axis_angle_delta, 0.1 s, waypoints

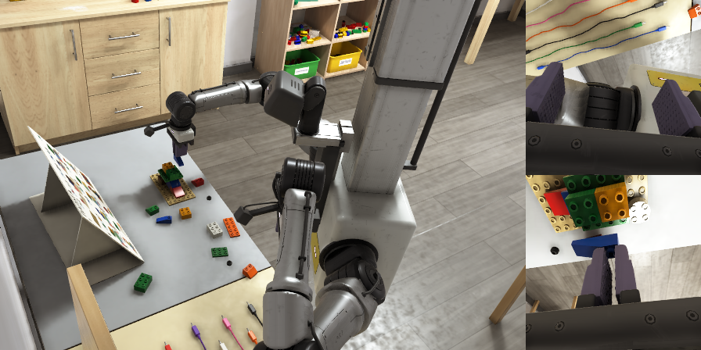R 473 -439 127, 0 0 -100, 50 -87 0, 8. L 200 222 427, 1 1 -100, 1 -100 -1, 94. Base. Camera 351 903 1182, -9 -76 -64, -99 2 11

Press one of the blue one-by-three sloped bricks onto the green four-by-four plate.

right position: 0.0 0.0 -0.9; rotation: 0.56 0.48 0.67 0.2; gripper: 0.1
left position: 0.0 0.0 0.0; rotation: -0.74 0.37 -0.57 0.9
base: 0.0 0.0 0.0
